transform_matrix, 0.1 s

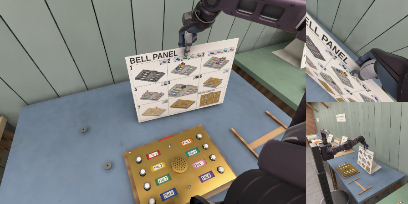R 520 -308 288, -14 0 -99, 99 1 -14, 0, tips 14 33 104, 20 44 105, 6 43 105, -9 35 47, -18 35 43. Base. Camera 124 -32 563, 61 -23 -76, -36 -93 0
matrix: -0.006 0.990 -0.142 0.520 1.000 0.007 0.004 -0.308 0.005 -0.142 -0.990 0.288; gripper: 0.000; thumb: 0.014 0.033 0.104; index: 0.020 0.044 0.105; middle: 0.006 0.043 0.105; ring: -0.009 0.035 0.047; little: -0.018 0.035 0.043
base: 0.000 0.000 0.000

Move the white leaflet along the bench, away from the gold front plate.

matrix: -0.006 0.990 -0.140 0.542 1.000 0.007 0.004 -0.307 0.005 -0.140 -0.990 0.272; thumb: 0.015 0.055 0.094; index: 0.017 0.035 0.100; middle: 0.004 0.033 0.100
